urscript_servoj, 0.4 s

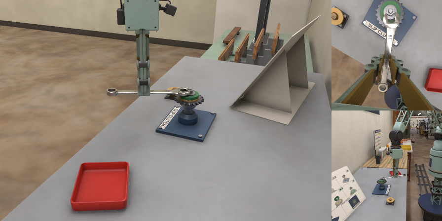R joints -49 46 101 0 33 25, 559 598 130, 1 0 -100, 41 -91 0, 19. Torso joints 229. Camera 874 -124 457, -29 84 -46, 94 33 2
servoj([-0.8482, 0.8035, 1.7546, -0.0068, 0.5744, 0.4367])
rq_move(227)
set_torso([0.229])

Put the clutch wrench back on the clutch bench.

servoj([-0.8487, 0.7720, 1.7880, -0.0005, 0.5811, 0.4322])
rq_move(255)
